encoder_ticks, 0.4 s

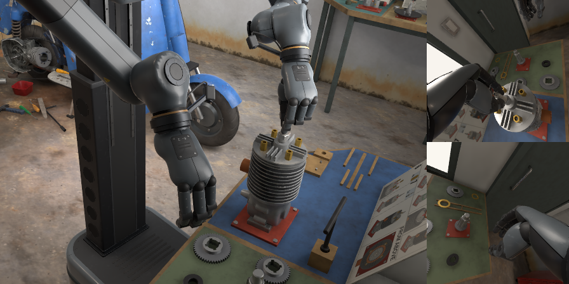R joints 82 83 -122 115 26 -42 110, 556 -337 263, -1 0 -100, 94 -34 -1, 28, tips 17 24 124, 26 69 125, 6 69 125, -15 69 121. L joints 36 36 -58 112 28 -66 38, 528 -9 279, -1 0 -100, -81 58 1, 0, tips 16 -35 123, 24 -56 125, 6 -44 66, -13 -41 59. Torso joints 856. Base. Camera 910 -750 755, -52 66 -55, 75 66 9
2976,2993,663,3352,2347,1570,3295,28,17,24,124,26,69,125,6,69,125,-15,69,121,2461,2461,1393,3321,2372,1298,2479,0,16,-35,123,24,-56,125,6,-44,66,-13,-41,59,856,0,0,2048

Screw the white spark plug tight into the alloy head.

2976,2993,663,3351,2349,1571,3295,28,17,24,124,25,69,124,6,69,125,-15,69,121,2615,2515,1379,3194,2956,1396,1737,0,19,-46,119,23,-44,120,6,-45,63,-13,-41,57,856,0,0,2048
